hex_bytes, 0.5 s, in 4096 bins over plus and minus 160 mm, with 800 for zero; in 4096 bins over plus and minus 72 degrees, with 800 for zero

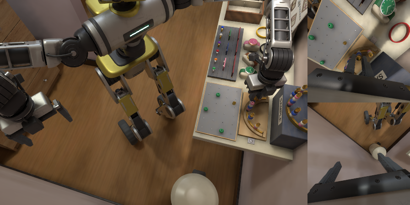R -340 541 222, 0 100 0, 82 0 57, 110. L 311 730 402, 0 100 0, 99 0 15, 19. Base. Camera 812, -8 88 47, 100 9 0

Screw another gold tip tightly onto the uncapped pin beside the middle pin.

8008008008008008000008058027FB8028021ADD42800800800
